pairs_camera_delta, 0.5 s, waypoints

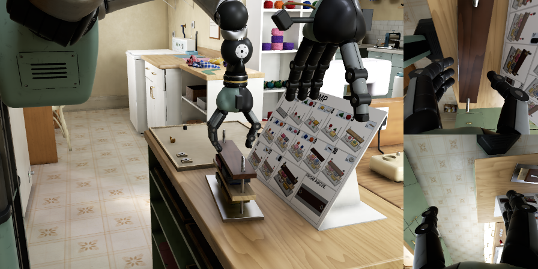R 192 -53 598, 0 96 28, -30 -27 91, 126, tips 0 -75 145, 23 74 147, 0 74 147, -23 74 147. L 81 21 1012, -1 96 29, 99 -3 14, 64, tips 0 42 145, 23 -40 146, 0 -40 147, -23 -40 146. Base. Camera 461, 0 -96 -28

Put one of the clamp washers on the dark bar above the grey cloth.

R: position x=-1 y=+0 z=+0 rotation rx=+0.0 ry=+0.0 rz=-0.1 thumb thumb_x=+0 thumb_y=+0 thumb_z=+0 index index_x=+0 index_y=+0 index_z=+0 middle middle_x=+0 middle_y=+0 middle_z=+0 ring ring_x=+0 ring_y=+0 ring_z=+0 | L: position x=-1 y=-44 z=-13 rotation rx=+0.3 ry=+0.1 rz=+0.1 grip=+1 thumb thumb_x=+0 thumb_y=+0 thumb_z=+0 middle middle_x=+0 middle_y=+0 middle_z=+0 | base forward=+0 left=+0 turn_left=+0.0
